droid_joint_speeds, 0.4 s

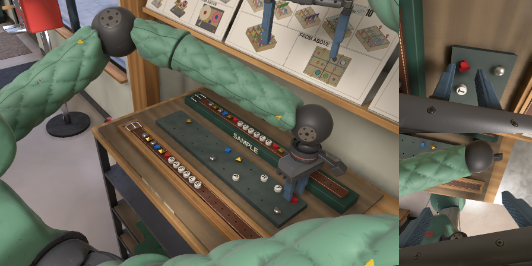R joints 4 134 29 106 142 -101 32, 509 -389 460, 0 0 -100, 0 -100 0, 110. L joints 120 -17 -105 82 -57 73 -29, 559 -438 61, -1 0 -100, -88 48 0, 33. Torso joints 489. Camera -80 -501 683, 71 37 -59, 47 -88 1

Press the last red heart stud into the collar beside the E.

[0.00, 0.00, 0.00, 0.00, 0.00, 0.00, 0.00, 0.00, 0.00, -0.01, 0.00, 0.00, -0.01, -0.01, 0.00, 0.70, 0.000]
